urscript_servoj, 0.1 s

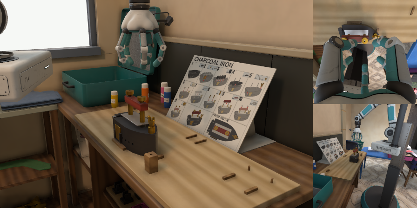R joints -18 5 126 0 49 139, 442 122 298, 0 -1 -100, -51 -86 1, 70, tips 0 -43 147, 41 -13 146, 26 34 146, -26 35 146, -41 -13 147. Torso joints 768. Base. Camera 398 -746 428, 10 95 -29, 99 -10 -1
servoj([-0.3086, 0.0809, 2.1988, -0.0057, 0.8634, 2.4190])
rq_move(142)
set_thumb([0.000, -0.043, 0.147])
set_index([0.041, -0.013, 0.146])
set_middle([0.026, 0.034, 0.146])
set_ring([-0.026, 0.035, 0.146])
set_little([-0.041, -0.013, 0.147])
set_torso([0.768])
set_base([0.000, 0.000, 0.0000])

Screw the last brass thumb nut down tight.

halt
